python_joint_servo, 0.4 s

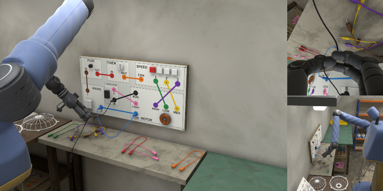R joints 118 -14 -130 104 -76 4 152, 713 61 947, 40 -48 -78, 71 71 -7, 0, tips 0 -9 159, 15 1 159, -15 5 161. Torso joints 699. Base. Camera -398 -933 1526, 83 48 -29, 50 -87 -1
arm.servo_j([2.056, -0.248, -2.270, 1.808, -1.333, 0.071, 2.658])
arm.gripper.move(0.000)
arm.move_thumb(0.000, -0.009, 0.159)
arm.move_index(0.015, 0.001, 0.159)
arm.move_middle(-0.015, 0.005, 0.161)
torso.move(0.699)
base.move(0.000, 0.000, 0.000)

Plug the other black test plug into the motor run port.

arm.servo_j([2.056, -0.236, -2.270, 1.822, -1.321, 0.055, 2.648])
arm.move_thumb(0.000, -0.002, 0.155)
arm.move_index(0.015, -0.001, 0.157)
arm.move_middle(-0.015, -0.002, 0.158)
